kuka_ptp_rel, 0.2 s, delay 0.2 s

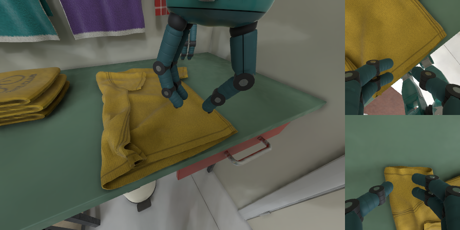R joints 86 38 -65 56 82 -88 -133, 614 -183 931, 6 0 -100, -97 22 -5, 27, tips 0 -22 146, 12 21 147, -12 21 147. L joints 119 19 -96 99 -72 68 -32, 320 -90 946, -1 5 -100, -63 -77 -4, 26, tips 0 22 145, 12 -21 147, -12 -21 146. Torso joints 482. Base. Head -15 42. Camera 189 -22 1043, 72 -19 -67, -26 -97 0

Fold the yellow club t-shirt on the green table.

R: PTP_REL {A1 0.04, A2 -0.10, A3 -0.02, A4 -0.13, A5 -0.01, A6 -0.01, A7 -0.03}
R: GRIP(27.0)
L: PTP_REL {A1 -0.85, A2 -1.69, A3 1.23, A4 -2.45, A5 -0.63, A6 0.59, A7 -7.36}
L: GRIP(25.6)
